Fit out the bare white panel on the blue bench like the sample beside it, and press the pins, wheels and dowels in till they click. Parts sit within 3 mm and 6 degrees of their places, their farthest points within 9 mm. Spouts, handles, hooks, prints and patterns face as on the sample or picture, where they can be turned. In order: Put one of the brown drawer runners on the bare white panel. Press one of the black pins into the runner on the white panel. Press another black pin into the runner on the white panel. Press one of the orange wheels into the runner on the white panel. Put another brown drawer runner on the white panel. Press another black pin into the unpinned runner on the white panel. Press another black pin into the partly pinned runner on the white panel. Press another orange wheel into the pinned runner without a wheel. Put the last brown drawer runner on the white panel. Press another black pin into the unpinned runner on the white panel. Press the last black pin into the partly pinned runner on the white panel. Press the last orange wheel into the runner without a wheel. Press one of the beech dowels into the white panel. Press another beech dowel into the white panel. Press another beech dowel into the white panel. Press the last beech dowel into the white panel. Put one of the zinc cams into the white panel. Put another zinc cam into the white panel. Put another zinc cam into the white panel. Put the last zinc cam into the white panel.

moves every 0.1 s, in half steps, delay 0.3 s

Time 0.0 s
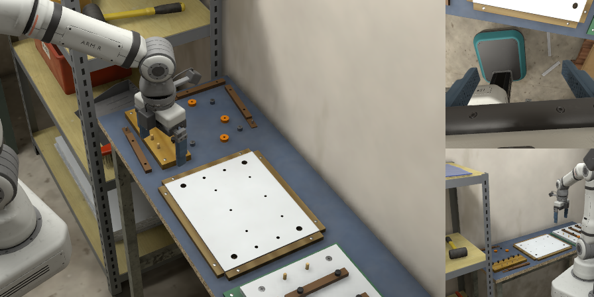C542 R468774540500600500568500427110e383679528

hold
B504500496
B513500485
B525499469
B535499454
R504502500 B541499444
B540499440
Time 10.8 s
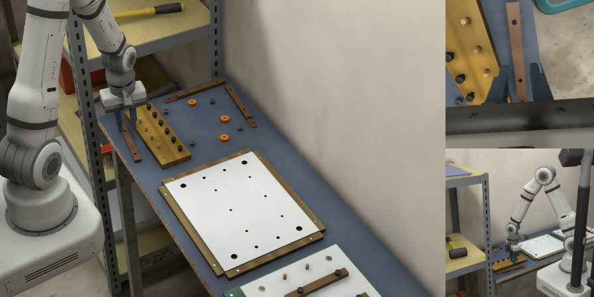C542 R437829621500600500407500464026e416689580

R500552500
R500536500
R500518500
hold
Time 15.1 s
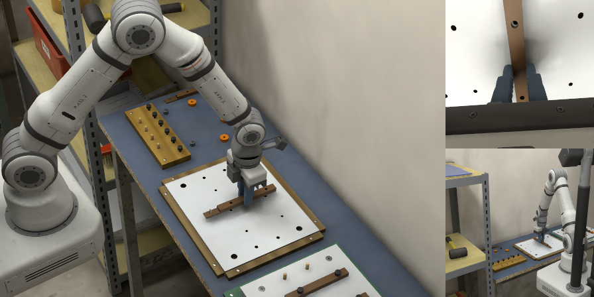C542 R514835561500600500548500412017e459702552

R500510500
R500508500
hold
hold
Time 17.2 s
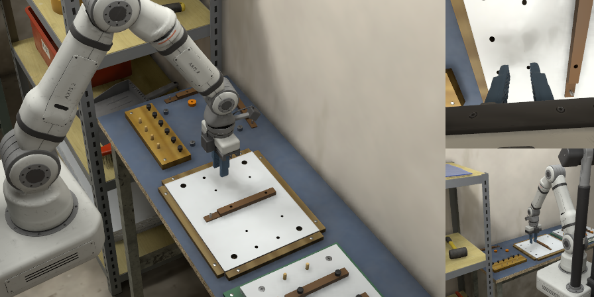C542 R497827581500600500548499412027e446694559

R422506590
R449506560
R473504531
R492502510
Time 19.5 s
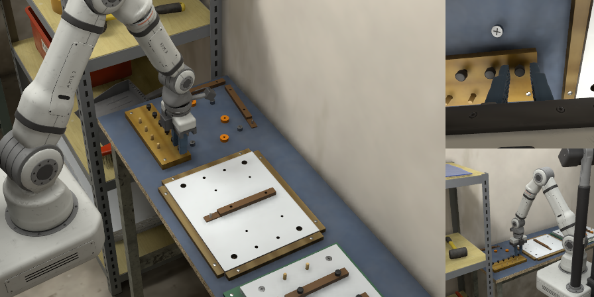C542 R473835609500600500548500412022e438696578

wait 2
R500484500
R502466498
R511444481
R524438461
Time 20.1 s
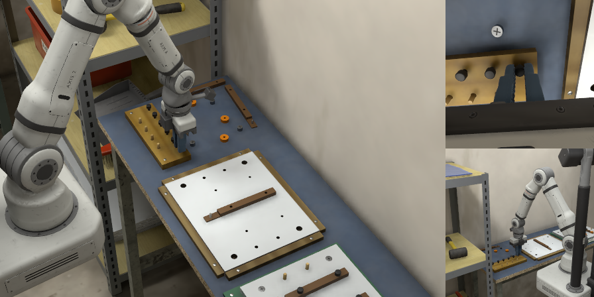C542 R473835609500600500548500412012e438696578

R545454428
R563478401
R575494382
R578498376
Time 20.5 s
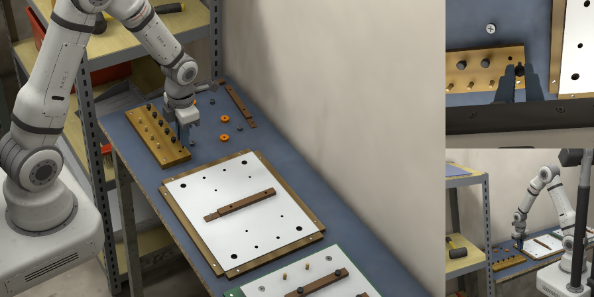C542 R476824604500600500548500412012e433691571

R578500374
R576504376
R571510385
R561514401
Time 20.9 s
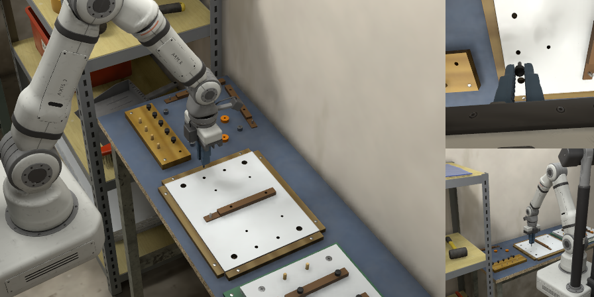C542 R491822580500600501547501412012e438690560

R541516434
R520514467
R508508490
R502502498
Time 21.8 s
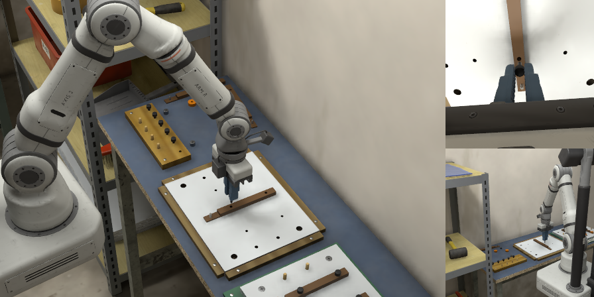C542 R505826556500600500548500412012e448694548

R500522500
R500520500
R498516498
R500510500
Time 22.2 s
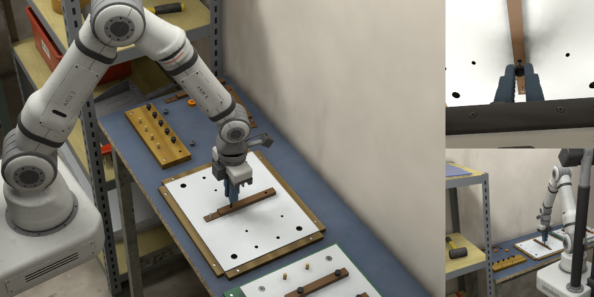C542 R506829556500600500548500412012e451695548

hold
hold
R500512500
R500518500
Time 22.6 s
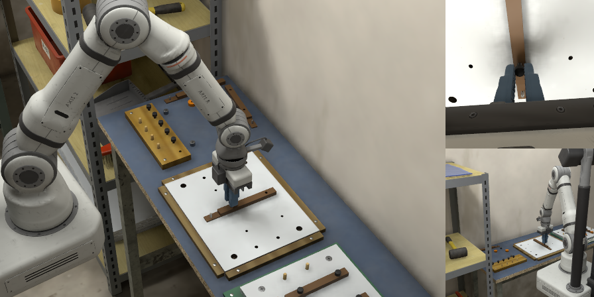C542 R505831556500600500548500412012e453697549

R500522500
R500518500
R500522500
R500526500
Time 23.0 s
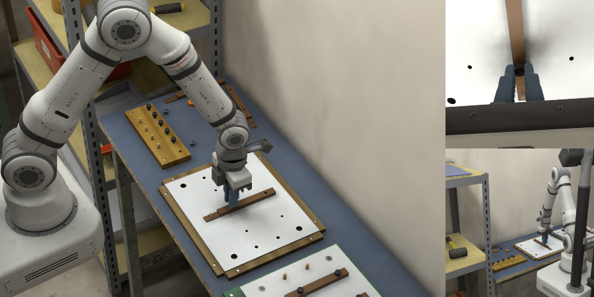C542 R505833556500600500548500412012e454697549

R500526500
hold
R502510500
R500502500
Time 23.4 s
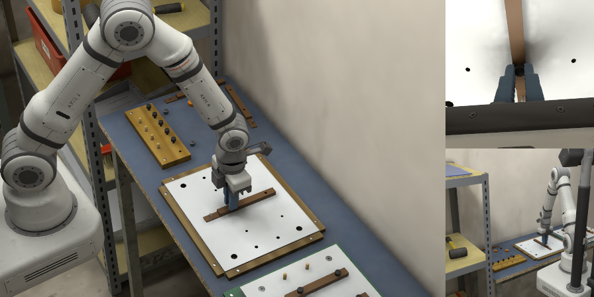C542 R505835556500600500548500412012e455698549

R502498500
hold
hold
R500496500
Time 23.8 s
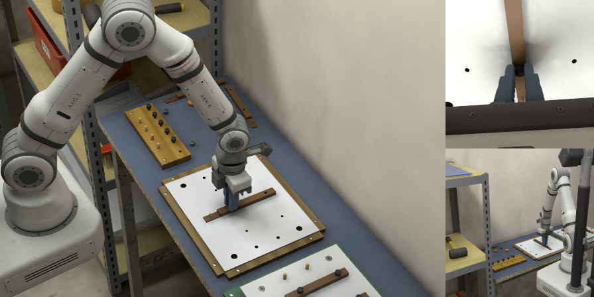C542 R505835556500600500548500412012e455698549

hold
hold
R500500500
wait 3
R500500500500500500514
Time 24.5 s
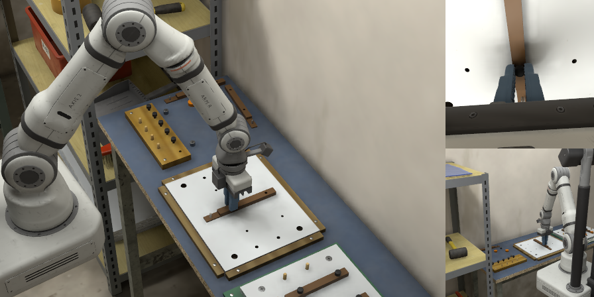C542 R505835556500600500548500412012e455698549

hold
hold
hold
hold
hold
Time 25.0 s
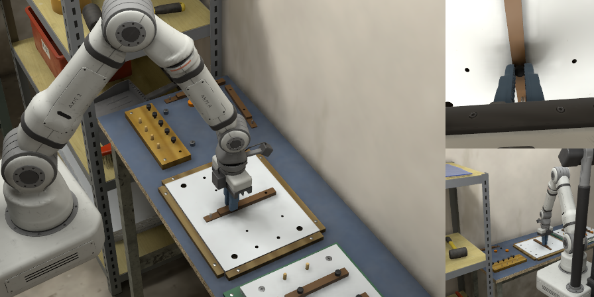C542 R505835556500600500548500412016e455698549

R500496500
R500486500
R500472500
R500462500
R496462506
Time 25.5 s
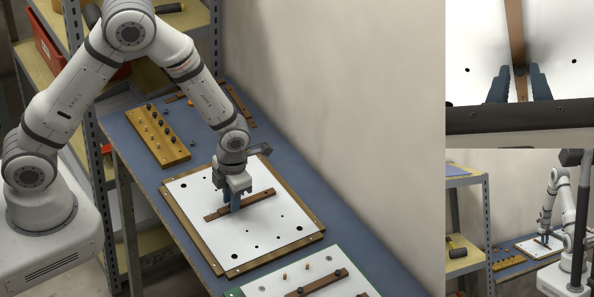C542 R505834556500600500548500412026e455698549

R489474519
R474486541
R455496572
R439498599
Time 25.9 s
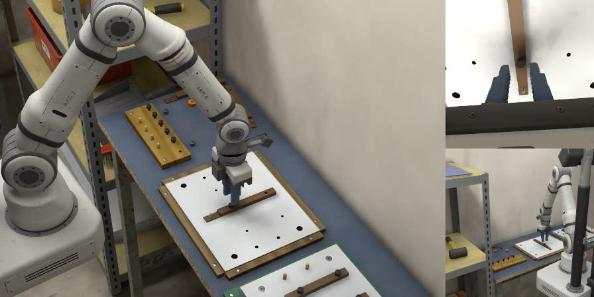C542 R505828557500600500548500412026e450695549

R429500613
R425500618
R425500620
R425500620
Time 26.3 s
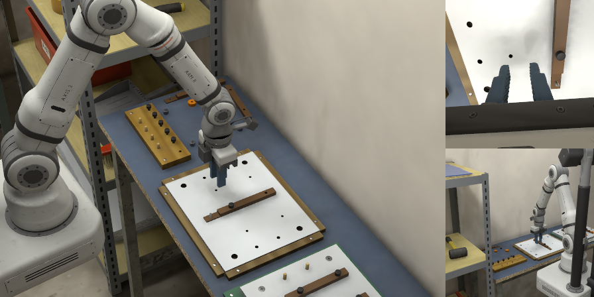C542 R496827572500600499548499412026e445693555

R426500622
R429502615
R437504603
R450506580
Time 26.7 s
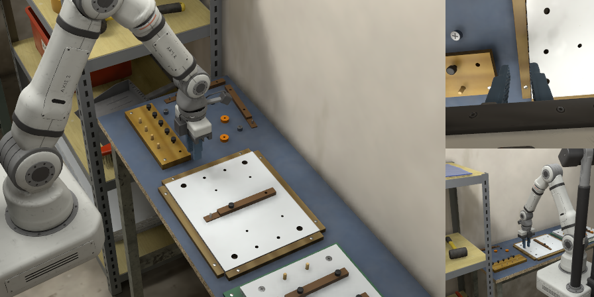C542 R481827597500600499548499412026e437691566

R470506549
R487504525
hold
R498500502
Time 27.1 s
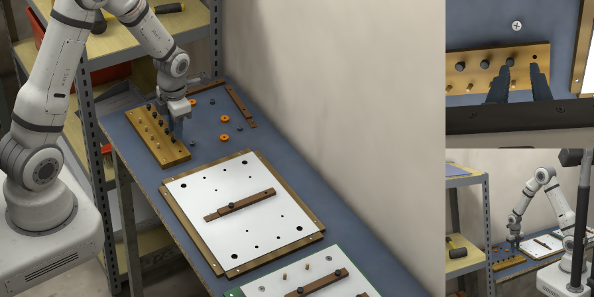C542 R469827616500600499548499412026e432693577

hold
hold
R500506500
R500514500
R500526500
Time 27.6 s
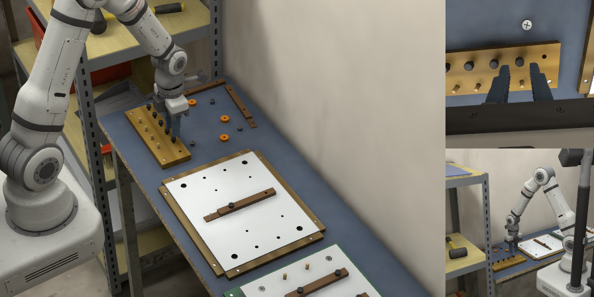C542 R468828617500600500548500412026e431693578

R500532500
R500528500
R500520500
hold
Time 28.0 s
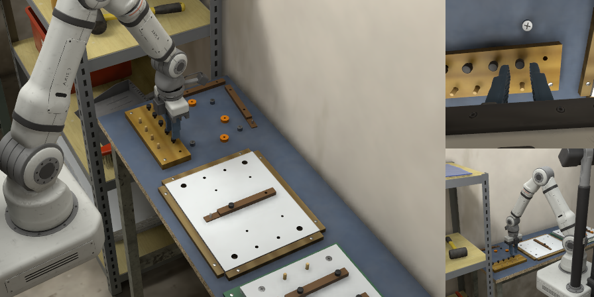C542 R468830618500600500548500412026e433695580

hold
R500500500
R500500500500500500474
hold
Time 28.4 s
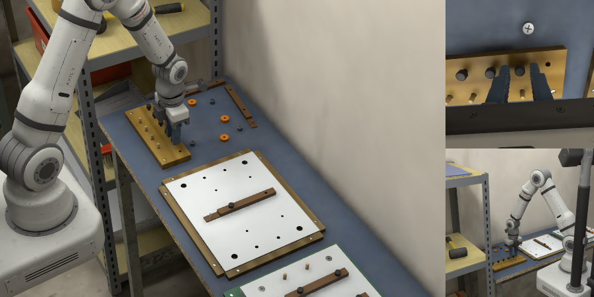C542 R468835618500600500548500412026e435697582

hold
hold
hold
hold
hold
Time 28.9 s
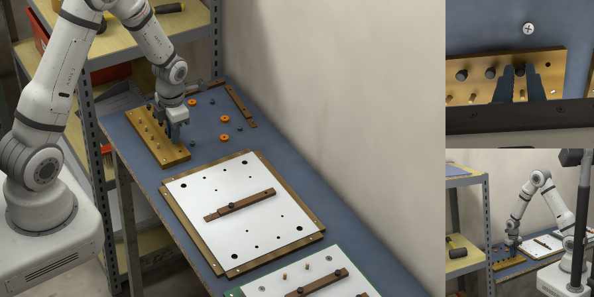C542 R468835618500600500548500412013e435697582

hold
R500484500
R502466498
R515444487
R535436470
R566452445
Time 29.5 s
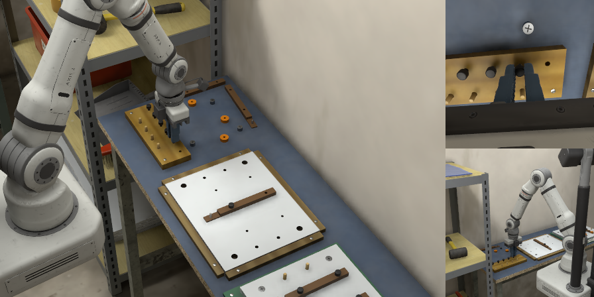C542 R468833618500600500548500412012e434696582

R591476424
R608494411
R612500407
R614502405
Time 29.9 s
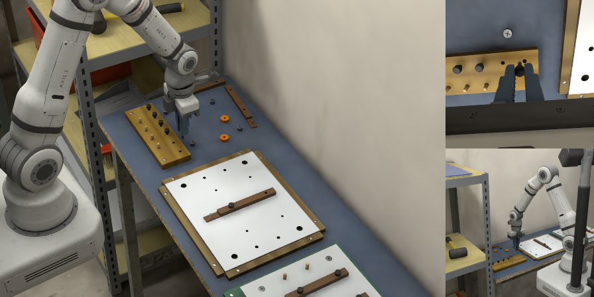C542 R477823610500600500548500412012e432692573

R614502405
R614502405
R614502407
R604508415
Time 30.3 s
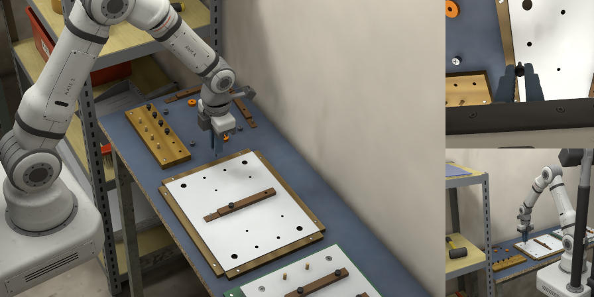C542 R500822591499600500547501412012e443694565

R589514426
R558516451
R531512475
R510506494
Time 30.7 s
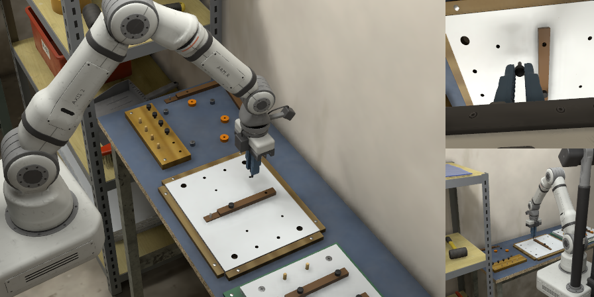C542 R521823573499600500548501412012e455700557

hold
R500500500
hold
hold
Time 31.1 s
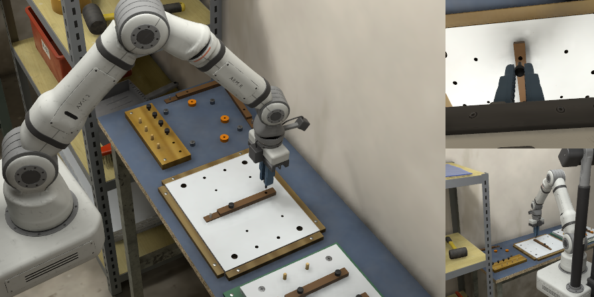C542 R527825568500600500548500412012e460703554

R502510500
R504518500
R502524498
R500522498
R500520500
R500516502
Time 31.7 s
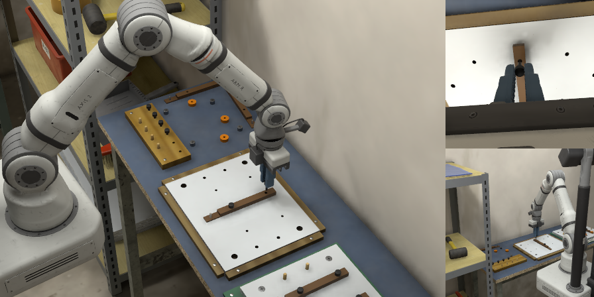C542 R528828568500600500548500412012e461704554

R500510500
hold
R500506500
hold
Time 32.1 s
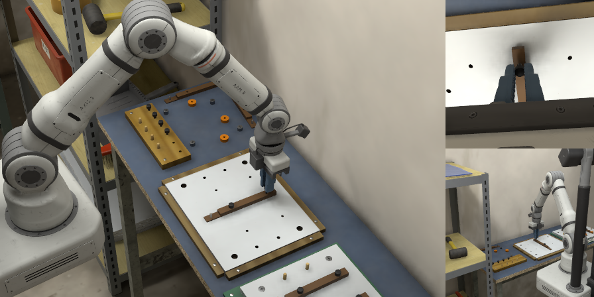C542 R528831568500600500548500412012e464706555

hold
R500512500
R498518500
R500522500
R500520502
R500522502
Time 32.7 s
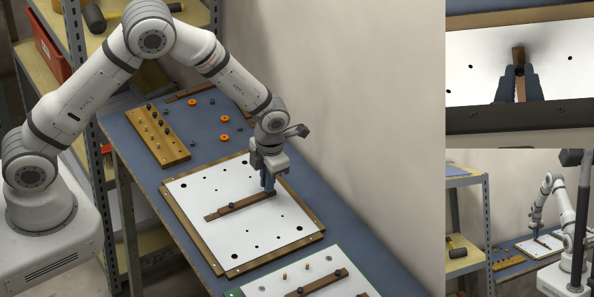C542 R527831568500600500548500412012e464707555

R500526502
R500528500
hold
R500510500
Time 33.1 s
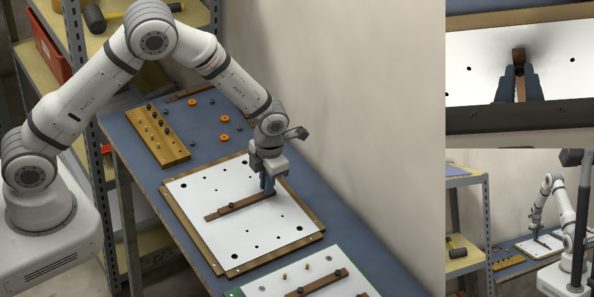C542 R527833568500600500548500412012e465708555

R500502502
R500500502
R500498500
hold
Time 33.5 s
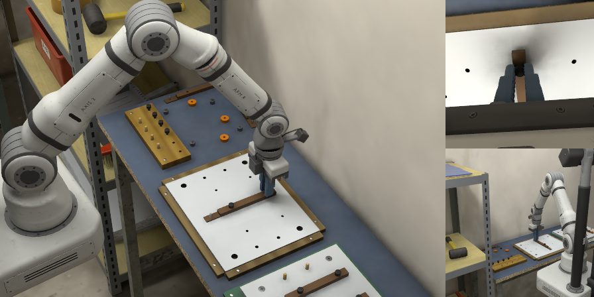C542 R527835568500600500548500412012e465708555

hold
hold
R500498500500500500524
hold
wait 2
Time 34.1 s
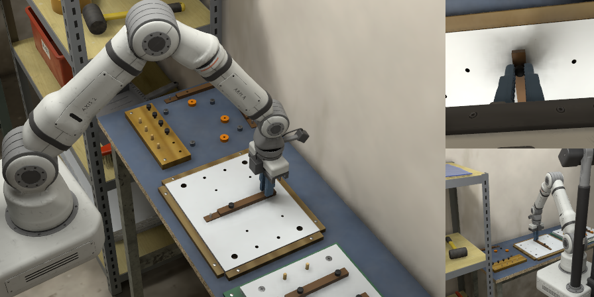C542 R527835568500600500548500412012e465708555

hold
hold
R500498500
R500488500
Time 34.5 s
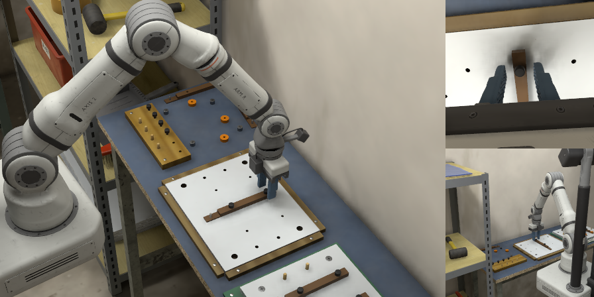C542 R527834568500600500548500412036e465708555

R500478500
R500466500
R498462504
R491470520
R480484543
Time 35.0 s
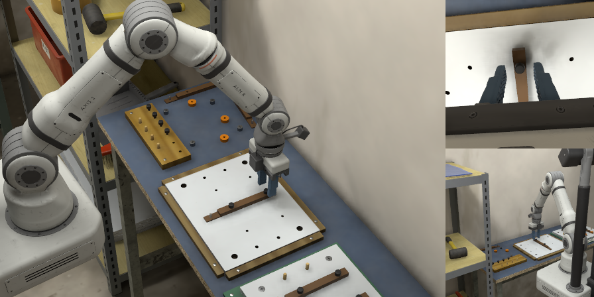C542 R527832568500600500548500412036e464707555

R464496580
R451500608
R442500627
R438500633
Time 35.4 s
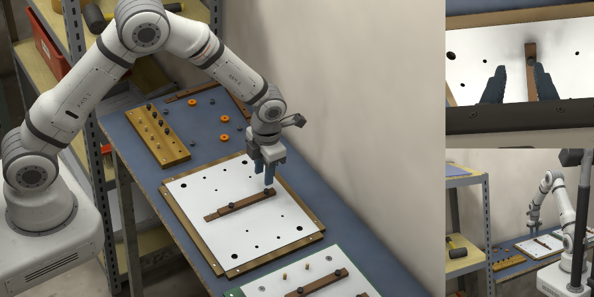C542 R525827573500600500548500412036e460704556

R438502633
R440506631
R446520621
R453534604
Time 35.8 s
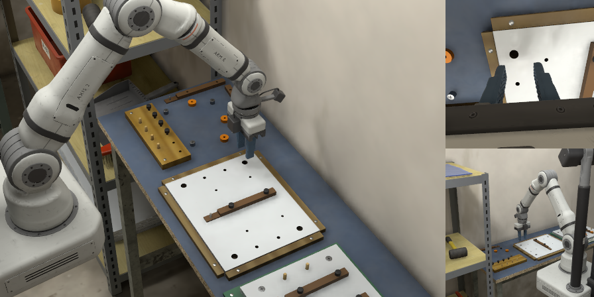C542 R514826599500600499548499412036e455703568

R469536570
R484528535
R494516510
hold
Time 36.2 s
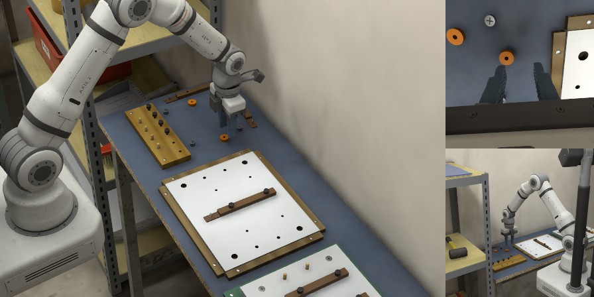C542 R503831622500600499548499412036e451706582

hold
hold
hold
hold
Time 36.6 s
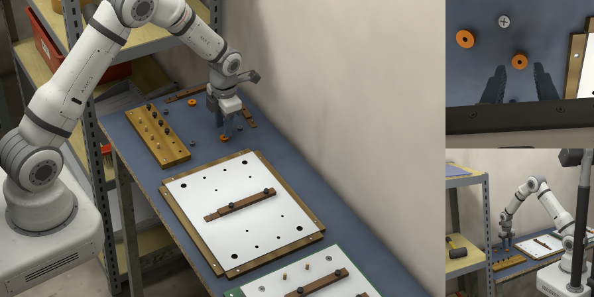C542 R502834625500600500548500412036e451709585

R502506502
R502512502
R502526502
R502532500
R500530500
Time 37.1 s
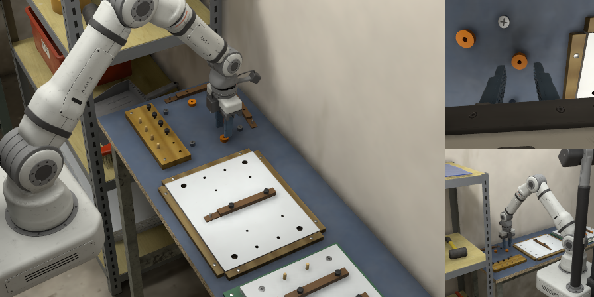C542 R502834625500600500548500412036e451709585

R500520500
R498510500
hold
R500500498
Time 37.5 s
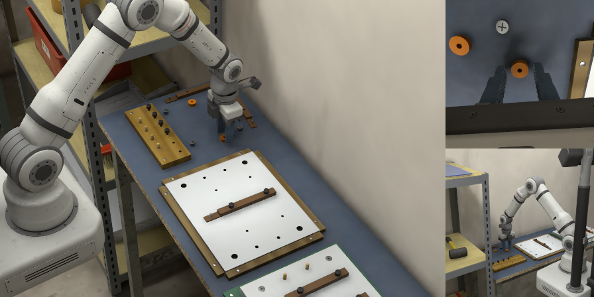C542 R503840625500600500548500412036e454712587

R500500498500500500464
hold
hold
hold
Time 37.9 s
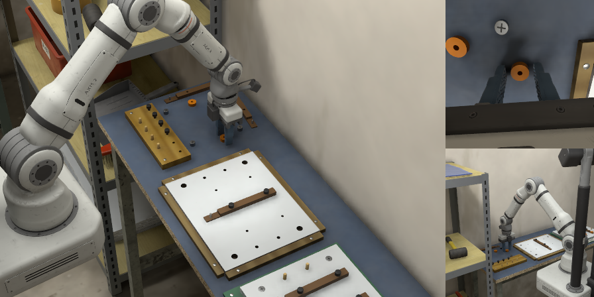C542 R502842625500600500548500412036e454713588

hold
hold
hold
hold
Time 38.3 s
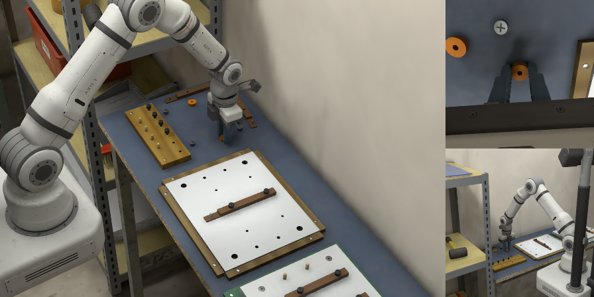C542 R502842625500600500548500412022e454713587

R500482500
R500462498
R497440480
R494432454
R492448414
R487474382
R484494363500500500500
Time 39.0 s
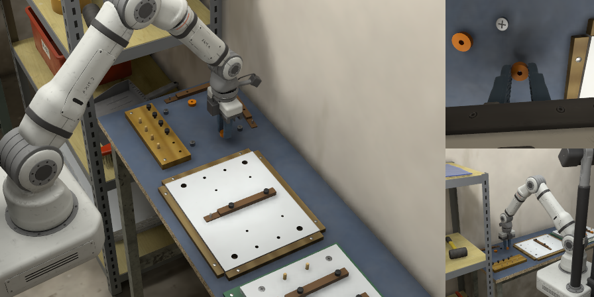C542 R502835624500600500548500412022e452709585

R483498357
R483498355
R483500355
R483500353
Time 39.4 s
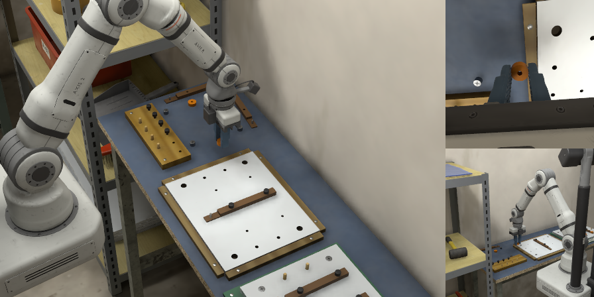C542 R500828603500600501548501412022e447699572

R483502355
R486506367
R489512388
R493514426
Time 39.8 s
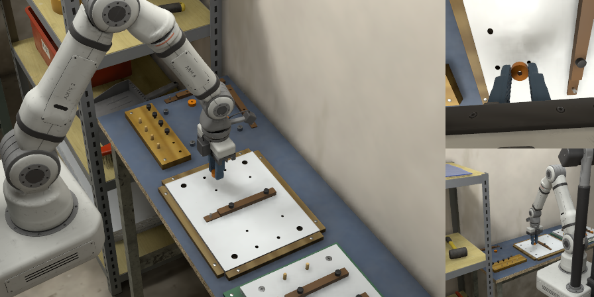C542 R496828573500600501548501412022e445693557

R496510460
R499506486
hold
hold
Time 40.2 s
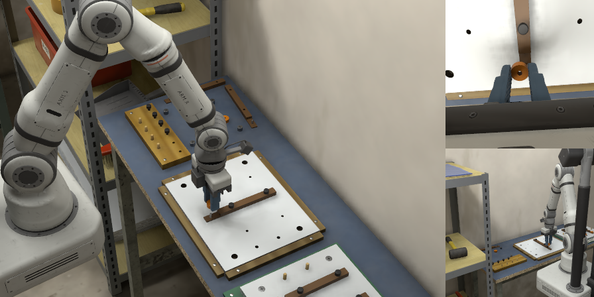C542 R493830551500600501548501412022e445692546

hold
hold
R500506502
R498510502
